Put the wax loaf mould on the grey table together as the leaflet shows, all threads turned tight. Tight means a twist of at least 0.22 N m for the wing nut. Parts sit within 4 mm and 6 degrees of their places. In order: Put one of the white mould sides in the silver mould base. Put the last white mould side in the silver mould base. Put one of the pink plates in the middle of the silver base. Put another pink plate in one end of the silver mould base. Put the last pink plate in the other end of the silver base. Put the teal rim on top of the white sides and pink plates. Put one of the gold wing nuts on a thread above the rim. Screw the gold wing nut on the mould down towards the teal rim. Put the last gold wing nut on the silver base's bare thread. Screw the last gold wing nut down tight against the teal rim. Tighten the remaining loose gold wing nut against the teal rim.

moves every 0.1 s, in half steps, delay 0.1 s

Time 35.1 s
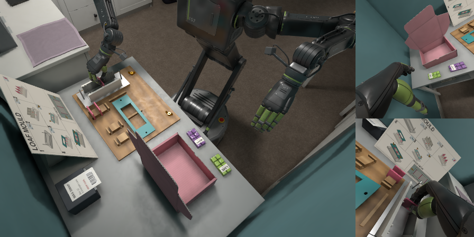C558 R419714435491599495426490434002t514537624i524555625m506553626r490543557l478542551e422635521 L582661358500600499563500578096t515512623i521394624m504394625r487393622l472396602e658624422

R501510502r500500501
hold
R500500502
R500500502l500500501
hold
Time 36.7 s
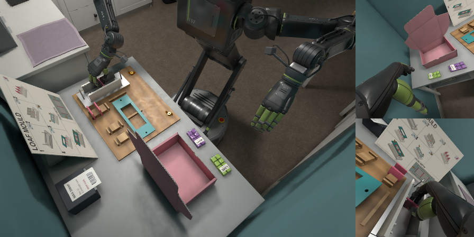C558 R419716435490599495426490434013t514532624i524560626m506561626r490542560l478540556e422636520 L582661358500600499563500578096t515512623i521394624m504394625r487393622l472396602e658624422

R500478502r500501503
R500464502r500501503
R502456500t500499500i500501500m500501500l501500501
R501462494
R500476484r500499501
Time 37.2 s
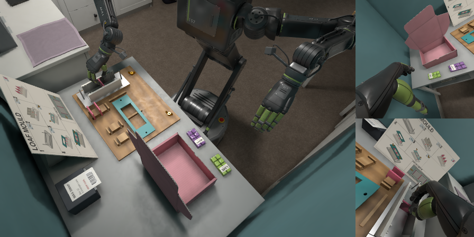C558 R419708434490599495426490434013t515533624i524561626m506561626r490542565l478540558e422632522 L582661358500600499563500578096t515512623i521394624m504394625r487393622l472396602e658624422

R499488463500502500500l500499501e502486459
R500496440498502500500r500499501e503490437
R500500416496502499500e508498417
R501502403496504499500
R502510408
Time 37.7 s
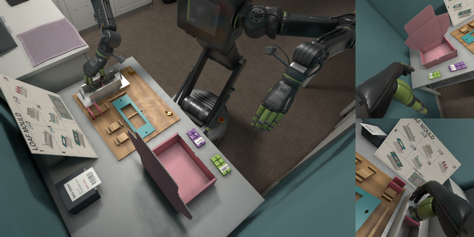C558 R419706421491599494425489435014t515532624i524561626m506562626r490540566l478539559e423630510 L582661358500600499563501578096t515512623i521394624m504394625r487393622l472396602e658623422

R500518422498504500500
R498520448
R499518471
R499510487496500501500
hold
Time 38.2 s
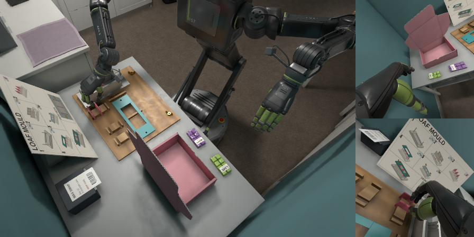C558 R419712402491599493423489437014t515532624i524561626m506562626r490540566l478539559e428636492 L582661358500600499563500578096t515512623i521394624m504394625r487393622l472396602e658623422

hold
R501498504500500500500
hold
R500506502
R500514502
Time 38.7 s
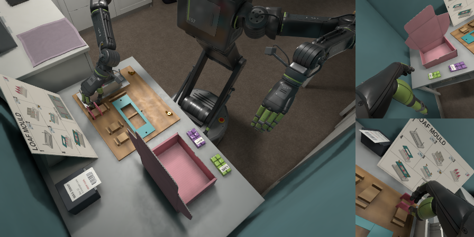C558 R419712402491599492423488437014t515532624i524561626m506562626r490540566l478539559e428636492 L583661358500600499563500578096t515512623i521394624m504394625r487393622l472396602e658623422

R499524504e501510494
R499528504e504510491 Le500504498
R500524502
R501520504
R500506502
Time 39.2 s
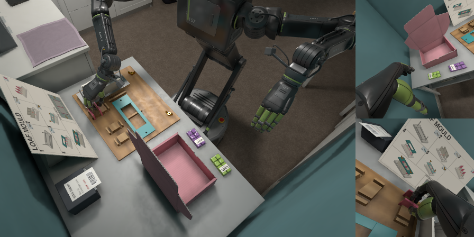C558 R419719402491599492423488437014t515532624i524561626m506562626r490540566l478539559e428639490 L583661358500600499563500578096t515512623i521394624m504394625r487393622l472396602e658624422

hold
hold
Rt500505500i500494500m500494500
hold
Rt500505500i500493499m500494499
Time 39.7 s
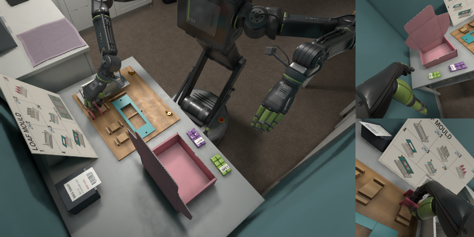C558 R419719402491599492423488437009t515535624i524558626m506559626r490540566l478539559e428639490 L582661358500600499563500578096t515512623i521394624m504394625r487393622l472396602e658624422

Rt500505500i500493499m500494499
Rt500502499i499498499m500498499
Rt501508497i498497499m500497498r500500499l501500499
Rt502515494i498495497m499495496r500500497l501500497
Rt502516494i499493497m499494497
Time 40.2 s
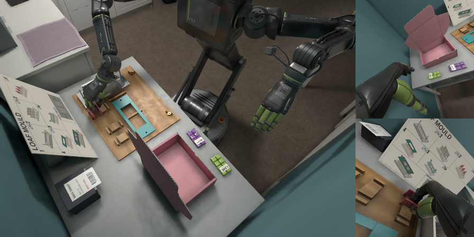C558 R419719402491599492423488437002t515538624i523555625m506555625r490540565l479539558e428639490 L582661358500600499563500578096t515512623i521394624m504394625r487393622l472396602e658624422

Ri499492497m499493497r500500497l501500497
Rr500500497
R500496502r500500497l501501498
R500488502r500500497l500500498
R500478502
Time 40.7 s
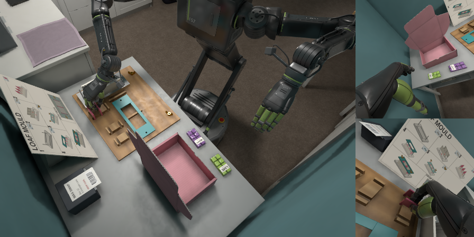C558 R419718402491599492423488437001t515538624i524554625m506555625r491540560l479540554e428639490 L582661358500600499563500578096t515512623i521394624m504394625r487393622l472396602e658624422

R499460504r500501497l500500498
R498442508
R491426520e493456529
R481420535r499501499l500501499e491448545
R468432556
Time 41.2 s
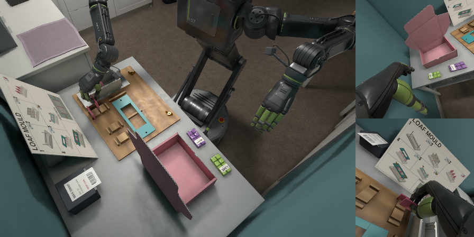C558 R417703406491599492423488437001t515538624i524554625m506555625r490541557l479540552e426630497 L583661358500600500563500578096t515512623i521394624m504394625r487393622l472396602e658624422

R456452570
R454486573t501514495r500501499l500501499
R460512564
R472522549
R483518529
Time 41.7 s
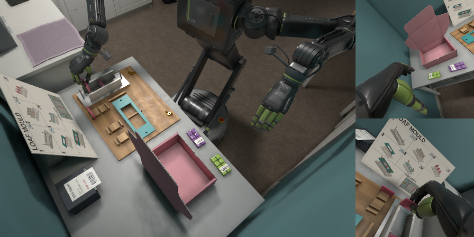C558 R407699421491599492423488437001t515538624i524554625m506555625r490542556l478541551e423629513 L582661359500600499563500578096t515512623i521394624m504394625r487393622l472396602e658625422

R493508513
hold
R501498502
hold
hold
R500500502500502500500e501490496
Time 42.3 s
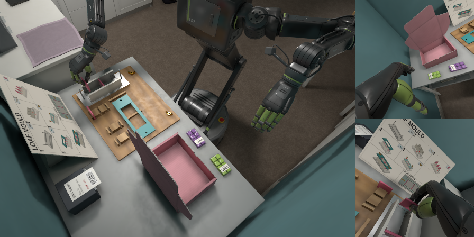C558 R406701424491599492423488437001t515538624i524554625m506555625r490542556l478541551e423630516 L582661358500600499563500578096t515512623i521394624m504394625r487393622l472396602e658625422

R500502502e501492496
R500504502500502500500
R500508502
R500504502
R500504502
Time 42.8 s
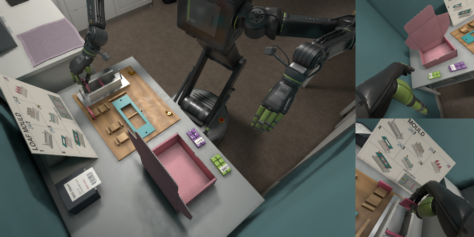C558 R406703424491599493422489438001t515538624i524554625m506555625r490542556l478541551e423630515 L582661358500600499563500578096t515512623i521394624m504394625r487393622l472396602e658624422

hold
R500502502
R500502502
R501502502
hold
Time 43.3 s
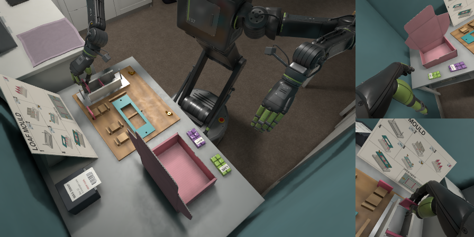C558 R405704423491599493422488438001t515538624i524554625m506555625r490542556l478541551e423631515 L582661358500600499563500578096t515512623i521394624m504394625r487393622l472396602e658624422

hold
hold
R499502504500502498500t501512496i498493497m500495498r500501500
R499508504t501510497i498494498m500496499
R500516502t501508497i498495498
R501524502t501507498i499496499m500497499
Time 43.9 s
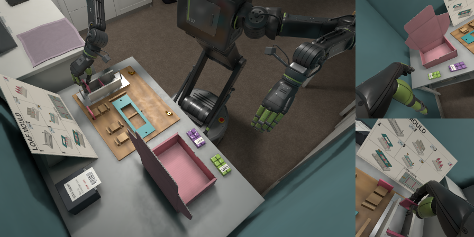C558 R405706424492599493422489439002t515538624i523554625m506555626r490543556l478541551e423632514 L582661358500600499563500578096t515512623i521394624m504394625r487393622l472396602e658624422

R501528502
R500528502t501507498l500500501
R500528502t501506498i499497499r500500501
R501526502
R501520502m500498499r500499501l501500501
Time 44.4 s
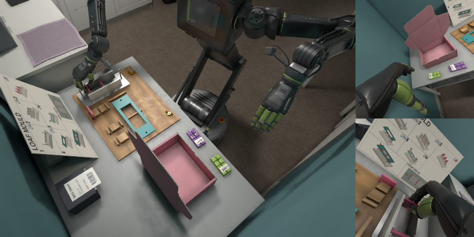C558 R406714424492599493422489439002t515537624i523554626m506555626r490543557l478541552e422636513 L582661358500600499563500578096t515512623i521394624m504394625r487393622l472396602e658624422

R501512502
hold
Rr500500501
Rl500499501
Rt500505499
Rt500504499i500498499m500498499
Rt500501500i500499500m500499500l500501500
Rt500499500i500501500m500501500l500501499
Rt500497500i500503500m500503500
Rt500496500i500504500m500505500
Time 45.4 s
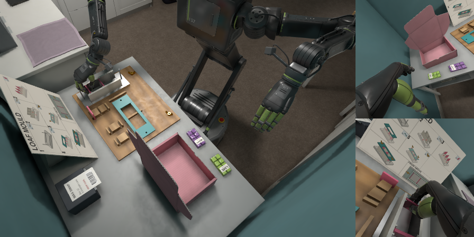C558 R406716424492599493421489439004t514537624i524555626m506556626r490542558l478541553e422637512 L582661358500600499563500578096t515512623i521394624m504394625r487393622l472396602e658624422

Rm500504500
R500498502t500499500
Rm500502500
R500496502
R500486502
R500474502t500499500i500503500m500503500r500499501l500500501e501480506
